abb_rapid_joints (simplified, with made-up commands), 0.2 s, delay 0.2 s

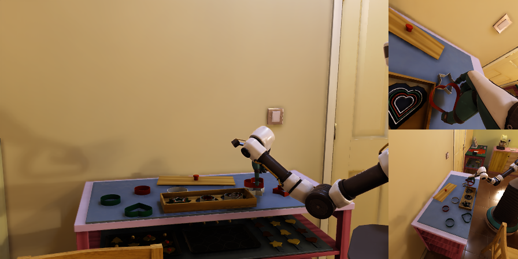R joints 51 12 81 -27 -108 52, 571 -411 89, -1 0 -100, 31 -95 0, 50, tips 15 3 124, 15 92 125, 6 44 66, -10 41 59, -22 41 54. Torso joints 270. Base. Camera 120 1009 532, 46 -87 -16, -89 -47 0
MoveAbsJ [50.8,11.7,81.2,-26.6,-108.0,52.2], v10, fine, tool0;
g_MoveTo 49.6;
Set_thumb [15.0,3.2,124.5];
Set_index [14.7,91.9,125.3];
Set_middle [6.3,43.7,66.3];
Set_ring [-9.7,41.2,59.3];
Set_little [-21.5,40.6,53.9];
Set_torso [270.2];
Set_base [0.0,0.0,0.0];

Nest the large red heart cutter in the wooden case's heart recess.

MoveAbsJ [55.5,7.2,72.1,-32.7,-107.8,59.5], v200, fine, tool0;
g_MoveTo 34.6;
Set_thumb [15.1,8.5,124.7];
Set_index [14.9,86.7,125.8];
Set_middle [6.2,43.7,66.2];
Set_ring [-9.8,41.4,59.1];
Set_little [-21.0,40.4,54.4];
Set_base [0.2,-0.1,0.0];
